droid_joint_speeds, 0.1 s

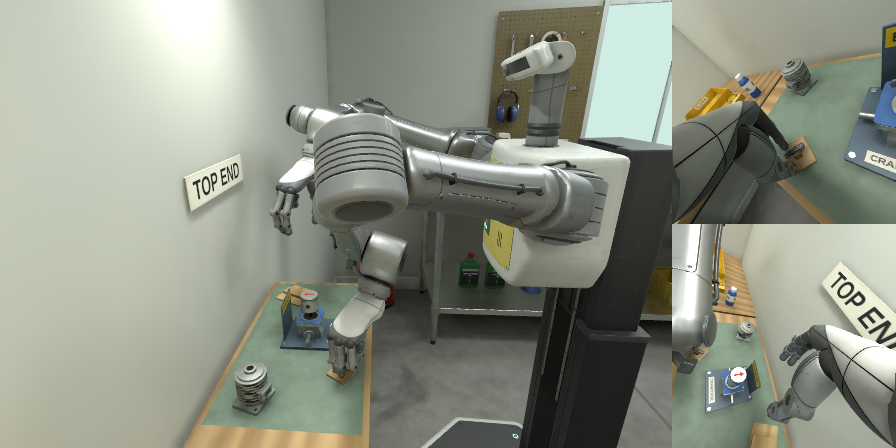R joints 101 43 -76 95 -88 57 -153, 571 76 255, 0 0 -100, 64 77 0, 69, tips 12 8 134, 25 93 136, 7 94 135, -11 43 71. L joints 99 56 -114 130 -116 87 -26, 451 262 26, 0 0 -100, -54 -84 0, 10, tips 15 -32 134, 17 -69 135, 7 -47 80, -11 -43 71. Torso joints 715. Base. Camera 379 837 522, 14 -93 -33, -99 -14 -3

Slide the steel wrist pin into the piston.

[0.00, 0.00, 0.00, 0.00, 0.00, 0.00, 0.00, 0.33, 0.000, 0.000, 0.000, 0.000, 0.000, 0.000, 0.000, 0.000, 0.000, 0.000, 0.000, 0.000, 0.00, 0.00, 0.00, 0.00, 0.00, 0.00, 0.00, 0.94, 0.007, -0.026, 0.000, 0.001, 0.022, 0.000, 0.000, 0.000, 0.000, 0.000, 0.000, 0.000, 0.000, 0.000, 0.000, 0.00]
